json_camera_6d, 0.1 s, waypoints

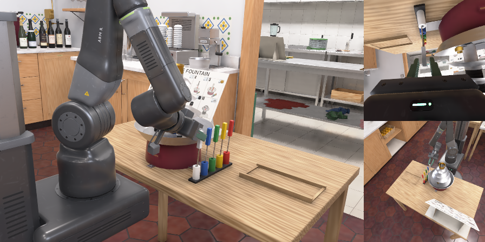R 45 40 938, 53 32 79, -74 -28 61, 28. Base. Camera 1219, 3 -96 -29
{"arm": {"position": [0.045, 0.040, 0.938], "rotation": [-0.416, 0.905, -0.087, -0.741, -0.282, 0.609], "gripper": 0.028}, "base": [0.000, 0.000, 0.000]}

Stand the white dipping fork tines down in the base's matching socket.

{"arm": {"position": [0.037, 0.007, 0.907], "rotation": [-0.457, 0.878, -0.140, -0.714, -0.269, 0.646], "gripper": 0.060}, "base": [0.000, 0.000, 0.001]}
